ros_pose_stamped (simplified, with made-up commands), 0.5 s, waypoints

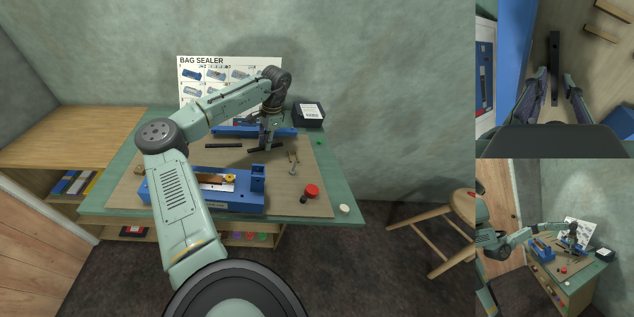R 767 -132 40, 0 0 -100, -97 -25 0, 28. Base. Camera 236 -3 519, 69 -2 -73, -4 -100 0
pose: {position: {x: 0.7673, y: -0.1317, z: 0.0398}, orientation: {x: 0.792, y: -0.611, z: -0.002, w: 0.000}}
gripper: {position: 0.0276}
base: {forward: 0.0000, left: 0.0000, turn_left: 0.000}

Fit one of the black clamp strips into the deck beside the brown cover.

pose: {position: {x: 0.7673, y: -0.1317, z: 0.0358}, orientation: {x: 0.794, y: -0.608, z: -0.003, w: -0.002}}
gripper: {position: 0.0106}
base: {forward: -0.0002, left: 0.0001, turn_left: 0.000}
